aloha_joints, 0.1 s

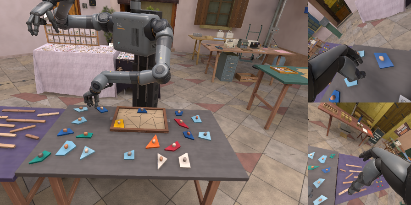R joints 52 73 -21 130 70 -98 58, 526 -209 527, 0 0 -100, 100 0 0, 96, tips 17 -13 122, 29 106 123, 6 107 125, -13 40 67. L joints 40 31 -74 103 60 -48 -24, 401 -82 81, 0 1 -100, 9 100 1, 27, tips 16 -25 123, 25 -68 125, 6 -68 124, -13 -40 66. Torso joints 707. Base. Camera 1073 706 674, -77 -40 -49, -49 87 6
[0.697, 0.547, -1.291, 1.790, 1.055, -0.837, -0.420, 0.28, 0.016, -0.025, 0.123, 0.025, -0.068, 0.125, 0.006, -0.068, 0.124, -0.013, -0.040, 0.066, 0.905, 1.268, -0.364, 2.266, 1.227, -1.706, 1.019, 1.00, 0.017, -0.013, 0.122, 0.029, 0.106, 0.123, 0.006, 0.107, 0.125, -0.013, 0.040, 0.067, 0.707, 0.000, 0.000, 0.000]

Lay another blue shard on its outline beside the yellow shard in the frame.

[0.828, 0.346, -1.321, 1.571, 1.259, -0.891, -0.669, 0.28, 0.016, -0.025, 0.124, 0.026, -0.069, 0.125, 0.006, -0.068, 0.124, -0.013, -0.040, 0.066, 0.903, 1.268, -0.362, 2.266, 1.228, -1.705, 1.018, 1.00, 0.017, -0.013, 0.122, 0.029, 0.106, 0.124, 0.006, 0.107, 0.125, -0.013, 0.040, 0.068, 0.707, 0.000, 0.000, 0.000]
